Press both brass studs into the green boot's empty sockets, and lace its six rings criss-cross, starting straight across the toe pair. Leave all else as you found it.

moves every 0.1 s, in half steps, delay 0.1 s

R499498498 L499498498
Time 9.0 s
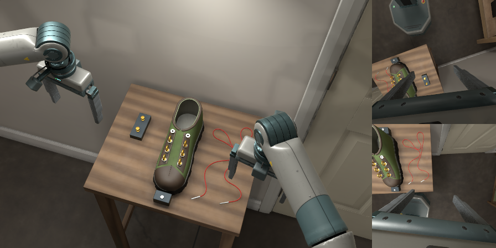C559 R548764363500600500589500454128e571708282 L429756414500600500411500546128e347699395

B504502500
B514507500
B526512500
B532515500
B529514500
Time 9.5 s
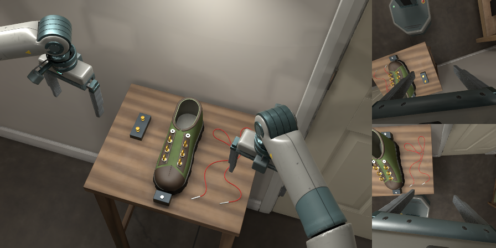C559 R549764373500600500589500454128e572708292 L430756423500600500411500546128e348699405

B517509500
hold
hold
hold
hold
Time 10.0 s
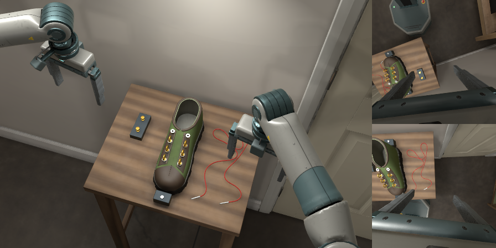C559 R548763376500600500589500454128e572708296 L429755427500600500411500546128e347699410

hold
hold
hold
hold
hold
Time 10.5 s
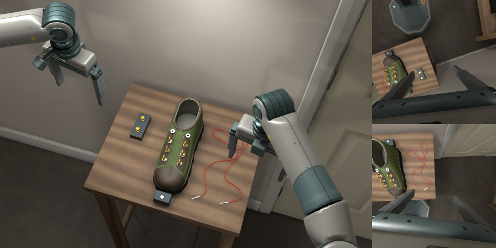C559 R549764378500600500589500454128e572708296 L430756428500600500411500546128e347699410

hold
hold
hold
hold
L513520498500498500460
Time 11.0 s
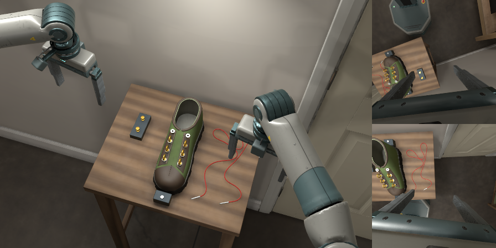C559 R549765378500600500589500454128e572708296 L430756428500600500411500546128e347699410

L532544500500494500460
L554574505500492500460
L569594506500488500460
L577606506500488500460
L578612505502486499482
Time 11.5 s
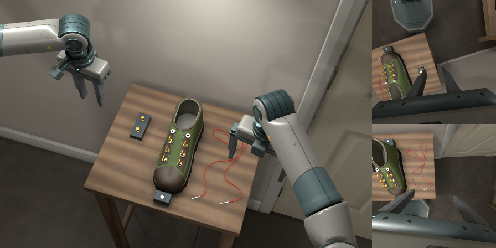C559 R549765378500600500589500454128e572708296 L440770429499600499409500541033e357706413

L579612506502488499500e581552513
L579612506502488499500
L579610507502488499500
L579608507502486499500
L569598506502488499500
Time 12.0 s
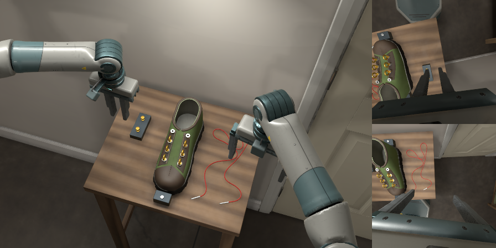C559 R549764378500600500589500454128e572708296 L456792431499600499405499533030e373717415

L558582504502490499500
L537552501
L519526499
hold
hold
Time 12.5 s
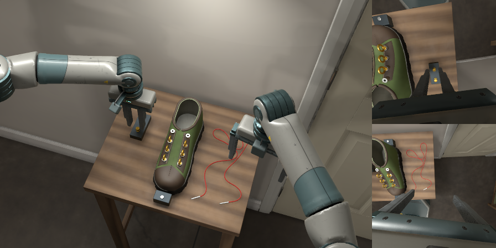C559 R549765378500600500589500454128e572708296 L464803432499600500404499528030e381723414

hold
hold
hold
L497496499
L496496498
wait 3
L498510501
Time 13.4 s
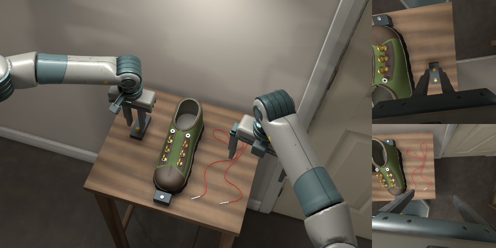C559 R549765378500600500589500454128e572708296 L464803432500600500404500528030e381723414

L498522501
L498536501
L498540501
L498536501
L498530501
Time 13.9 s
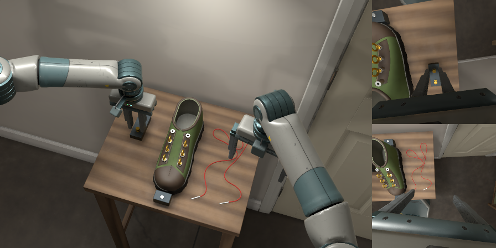C559 R549765378500600500589500454128e572708296 L464810432499600500404499528030e382727414

hold
L497508499
hold
hold
hold
L499498498500500500470
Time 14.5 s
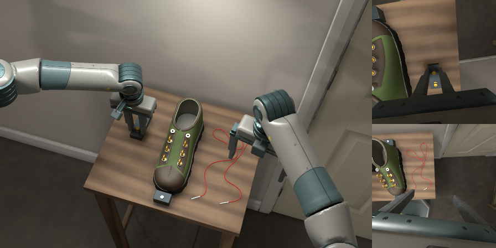C559 R549764378500600500589500454128e572708296 L464812432500600500404500528030e382728414

hold
hold
hold
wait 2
L501486497
L502470496501500497500
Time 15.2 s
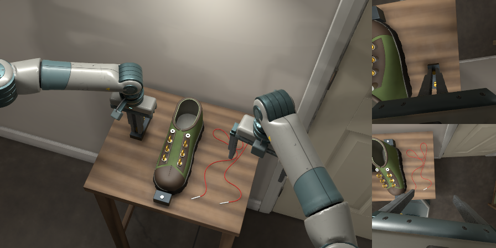C559 R549765378500600500589500454128e572708296 L464812432499600500404499528011e382728414

L513440491
L526414485
L541390479500500500500
L554380473
L574386467
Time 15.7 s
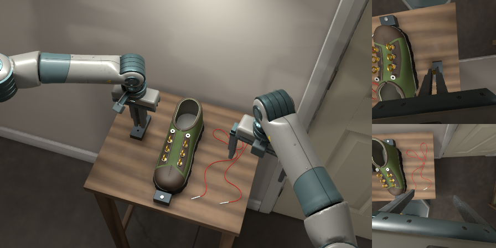C559 R549764378500600500589500454128e572708296 L469796430501600500404500528011e386720413

L588400459
L606422450e611458468
L614438444e618464461
L617462445
L612482451
